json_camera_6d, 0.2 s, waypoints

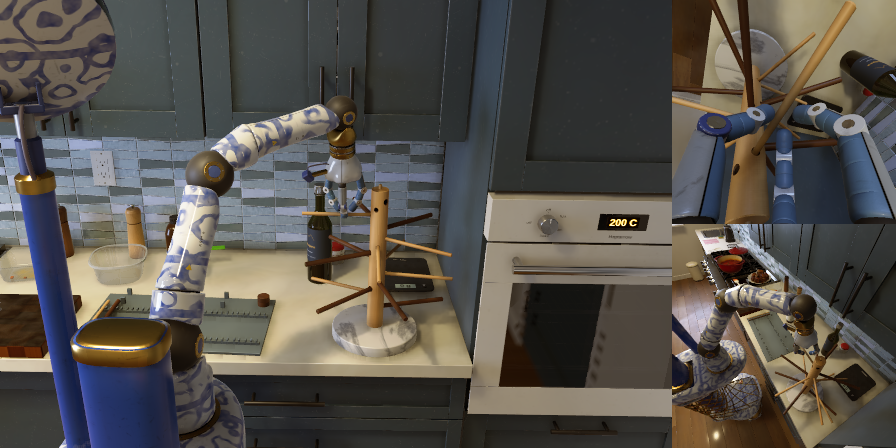R 22 -38 1547, 4 82 57, 9 -57 82, 21, tips 0 -19 147, 16 10 147, -16 9 147. Base. Camera 906, 1 -92 -38
{"arm": {"position": [0.022, -0.038, 1.547], "rotation": [-0.995, -0.015, 0.096, 0.088, -0.568, 0.819], "gripper": 0.021, "thumb": [0.000, -0.019, 0.147], "index": [0.016, 0.010, 0.147], "middle": [-0.016, 0.009, 0.147]}, "base": [0.000, 0.000, 0.000]}

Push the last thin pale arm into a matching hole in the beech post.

{"arm": {"position": [0.010, -0.052, 1.538], "rotation": [-0.996, -0.030, 0.081, 0.083, -0.567, 0.819], "gripper": 0.023, "thumb": [0.000, -0.019, 0.148], "index": [0.017, 0.010, 0.147], "middle": [-0.017, 0.010, 0.147]}, "base": [0.000, 0.000, 0.000]}
